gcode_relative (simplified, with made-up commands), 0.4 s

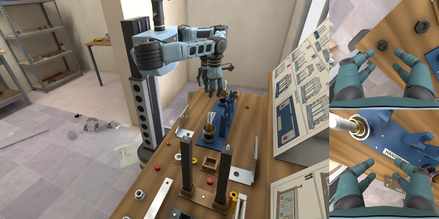R 416 -184 131, 0 0 -100, 52 -85 0, 40, tips 18 -28 131, 19 28 131, -19 28 131, -19 -28 131. L 322 33 50, 0 -1 -100, 77 -63 1, 40, tips 19 28 131, 19 -28 131, -19 -28 131, -19 28 131. Base. Camera 580 -939 543, -42 72 -55, 89 45 -10

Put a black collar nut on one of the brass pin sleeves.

T1 G91 G1 X-0.2 Y-4.0 Z-0.7 A0.2 B0.0 C0.0 S40.5
T2 G91 G1 X-0.2 Y-3.6 Z0.2 A0.2 B0.0 C0.0 S41.1
M100 (base) 0.1 12.7 -0.1
